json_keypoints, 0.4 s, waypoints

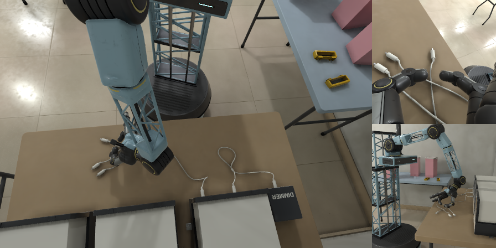R 672 -87 48, -20 -72 -66, -98 15 14, 22, tips 0 -24 158, 30 125 157, 0 21 160, -30 125 157. Camera 859 190 883, -38 -2 -92, -22 97 7
{"arm": {"points": [696.5, 0.3, 127.0, 693.0, -89.7, 45.0, 652.0, -83.5, 50.7], "thumb": [0.0, -24.3, 158.3], "index": [30.3, 124.6, 156.8], "middle": [0.0, 20.9, 159.7], "ring": [-30.3, 124.9, 156.9]}}

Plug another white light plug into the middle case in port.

{"arm": {"points": [687.2, -45.5, 114.8, 683.9, -135.6, 32.9, 642.7, -129.3, 38.3], "middle": [0.0, 21.1, 159.8], "ring": [-30.3, 125.3, 156.4]}}
